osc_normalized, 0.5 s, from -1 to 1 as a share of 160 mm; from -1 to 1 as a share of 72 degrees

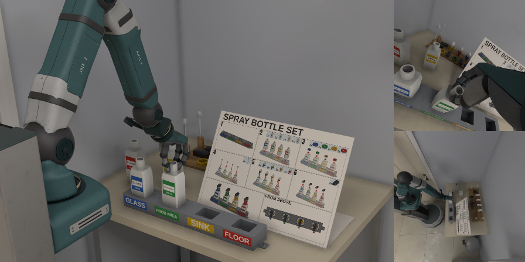R 509 33 164, 1 14 -99, 99 -17 -1, 18, tips 15 30 125, 24 62 125, 6 64 125. Base. Camera -677 -945 889, 74 56 -38, 59 -81 -4

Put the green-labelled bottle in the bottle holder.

[-0.003, 0.027, -0.152, -0.009, -0.001, 0.029, 0.95, 0.002, 0.007, -0.006, 0.000, 0.000, 0.000, 0.000, 0.000, 0.000, 0.000, 0.000, 0.000]
